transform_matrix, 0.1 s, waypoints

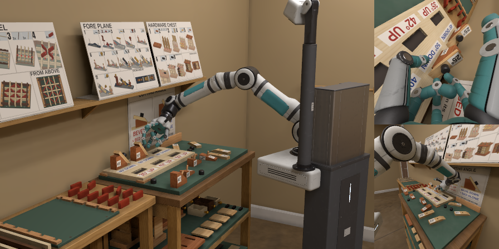R 606 455 916, -23 74 -63, 97 24 -7, 44, tips 0 -39 146, 110 -35 131, 12 24 148, -14 20 147, 20 6 93. Base. Camera -1105 1688 1473, 74 -63 -22, -65 -76 0
matrix: -0.104 0.967 -0.232 0.606 0.630 0.245 0.737 0.455 0.770 -0.069 -0.635 0.916; gripper: 0.044; thumb: 0.000 -0.039 0.146; index: 0.110 -0.035 0.131; middle: 0.012 0.024 0.148; ring: -0.014 0.020 0.147; little: 0.020 0.006 0.093
base: 0.000 0.000 0.000

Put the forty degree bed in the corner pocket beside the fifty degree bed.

matrix: -0.102 0.968 -0.228 0.590 0.631 0.240 0.738 0.455 0.769 -0.069 -0.636 0.923; gripper: 0.043; thumb: 0.000 -0.039 0.145; index: 0.111 -0.036 0.129; middle: 0.014 0.020 0.147; ring: -0.015 0.020 0.146
base: 0.000 0.000 -0.001
